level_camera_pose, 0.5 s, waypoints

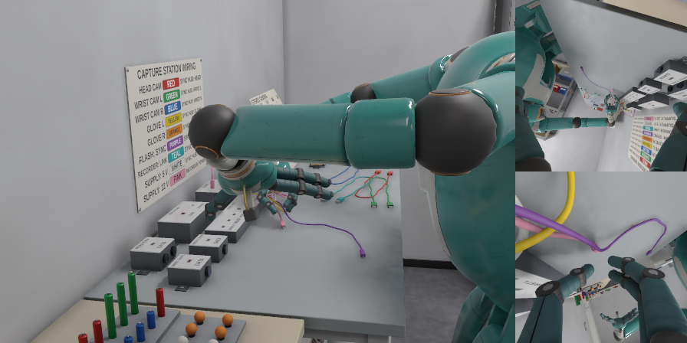R 45 423 1340, 10 66 -74, 94 -31 -15, 19, tips 0 -19 145, 12 18 147, -12 18 146. L 10 275 876, 31 67 68, -95 26 18, 126, tips 0 101 126, 12 -102 129, -12 -102 128. Base. Camera 1275, -1 24 97, 100 3 0
R511606585510566426594469485019t500500500i500500500m500500500 L503569469531567568405526518126t500500500i500500500m500500500 B500500500

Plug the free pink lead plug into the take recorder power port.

R512609584508576435594472479021t500499500i500501500m500501500 Lt500501500
